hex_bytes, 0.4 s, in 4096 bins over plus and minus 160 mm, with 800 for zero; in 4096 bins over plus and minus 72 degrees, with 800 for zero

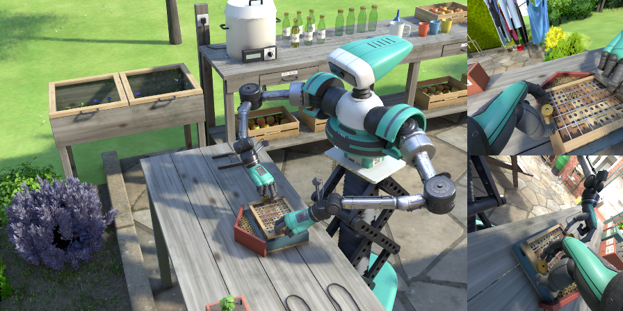R 84 1163 1604, -1 100 1, 68 1 -73, 33, tips 15 23 124, 23 71 125, 6 70 125, -10 40 66, -21 40 59. L 150 1166 1410, -23 86 45, 95 9 31, 52, tips 16 -14 124, 24 -80 126, 7 -80 125, -10 -40 66, -21 -39 59. Base. Camera 1263, -2 52 86, 100 4 0

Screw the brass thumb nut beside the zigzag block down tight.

80E7F97F87FA80330CA818008008008008008008008008008008008007FA7F2807800800800800800800702800800800800800800800800800800800800800800800800800800
